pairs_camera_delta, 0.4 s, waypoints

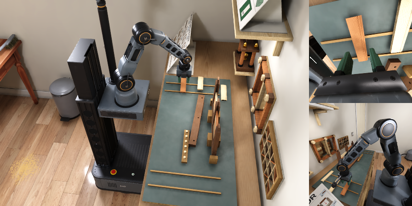R 192 -152 1869, 4 69 72, 99 5 -10, 46. Base. Camera 1322, -3 -70 -72

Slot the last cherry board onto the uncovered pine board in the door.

position x=+1 y=+29 z=+30 rotation rx=+0.0 ry=+0.0 rz=+0.0 | base forward=+0 left=+0 turn_left=+0.0
